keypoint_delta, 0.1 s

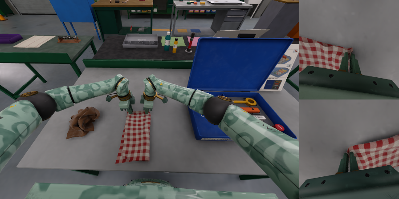R -18 550 366, -14 99 -8, -6 -8 -99, 7. L -116 550 363, 12 99 -8, 7 8 99, 8. Base. Head 2 50. Camera 565, 0 77 64, 100 0 0

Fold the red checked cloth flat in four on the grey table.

R501503495502501505501501496 L498504496501501503499501494 B500500500
